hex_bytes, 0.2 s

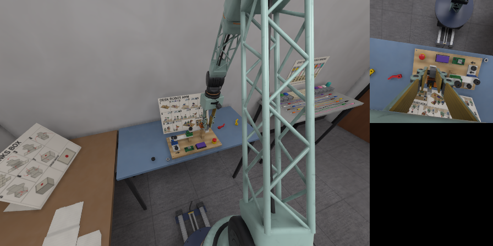R 164 635 702, 0 100 1, -95 1 -32, 27. Base. Camera 826, 0 66 75, 100 0 0

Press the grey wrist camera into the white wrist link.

7FE80680C800800800FF4800800800
